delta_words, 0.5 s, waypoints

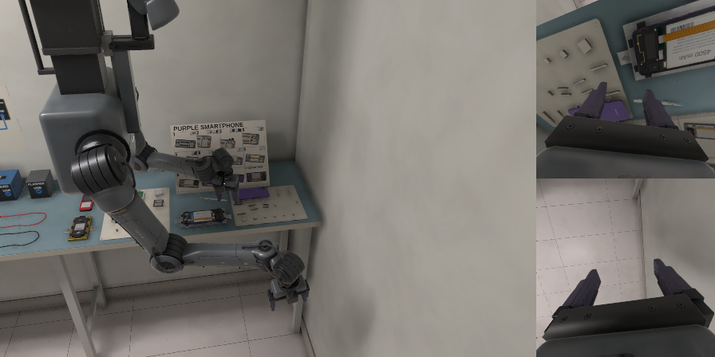R 95 1050 859, 6 97 25, 96 -13 26, 94. L -132 1047 1375, 8 99 13, -97 4 25, 64. Base. Camera 1106, 2 56 83, 100 -3 0

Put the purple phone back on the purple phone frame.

R right 0 L right 60 up 1 away 69 tipaway 4 cw 39 tipright 4 open 20 B500500500
